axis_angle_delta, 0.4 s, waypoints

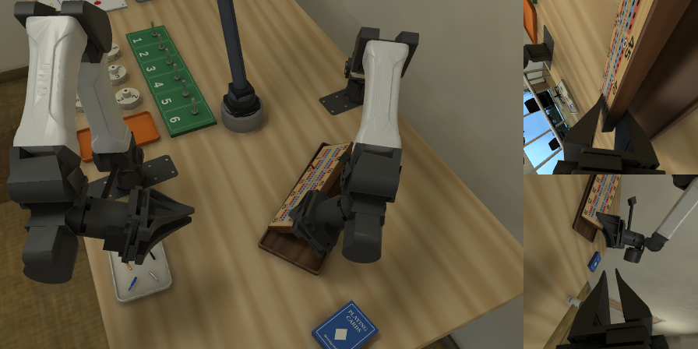R 313 -249 173, 40 84 -35, -16 45 88, 16. L 330 -42 43, -41 -50 -76, 64 44 -63, 25. Camera 710 -328 762, -55 30 -78, 47 88 1

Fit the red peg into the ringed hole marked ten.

right position: 0.0 0.0 0.0; rotation: 0.12 0.43 -0.90 0.1
left position: 1.0 0.2 -0.4; rotation: -0.82 0.24 0.53 15.8; gripper: 2.5
